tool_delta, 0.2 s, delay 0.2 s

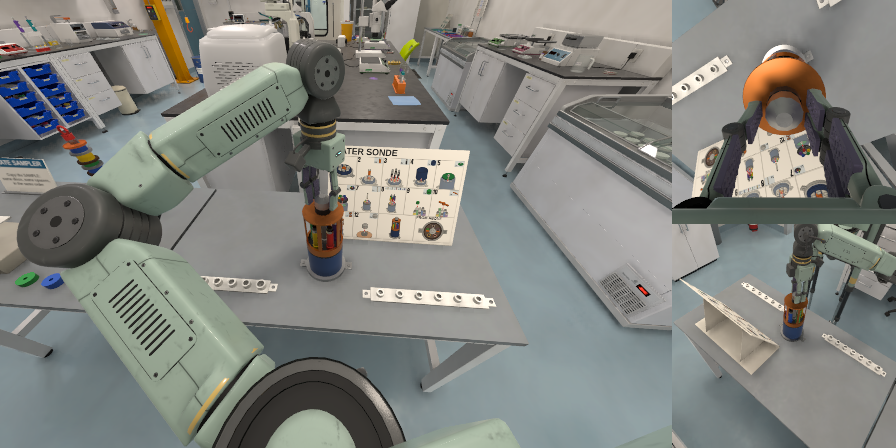R -31 320 402, 0 100 0, -84 0 54, 46. Base. Camera 583, 0 71 71, 100 0 0

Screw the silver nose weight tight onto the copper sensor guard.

R500500487500500500501 B500500500
